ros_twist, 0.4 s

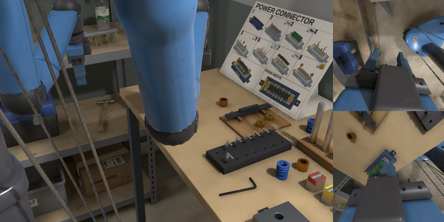R 451 19 136, 10 6 -99, -83 -54 -12, 4. L 323 382 106, 9 6 -99, -56 -82 -10, 54. Base. Camera -201 -511 545, 62 60 -50, 69 -72 -2

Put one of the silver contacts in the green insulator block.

right_twist: {linear: {x: 0.106, y: 0.197, z: 0.000}, angular: {x: -0.19, y: 0.18, z: 1.07}}
right_gripper: {position: 0.006}
left_twist: {linear: {x: 0.000, y: 0.000, z: 0.000}, angular: {x: 0.00, y: 0.00, z: 0.00}}
left_gripper: {position: 0.054}
cmd_vel: {linear: {x: 0.000, y: 0.000}, angular: {z: 0.000}}
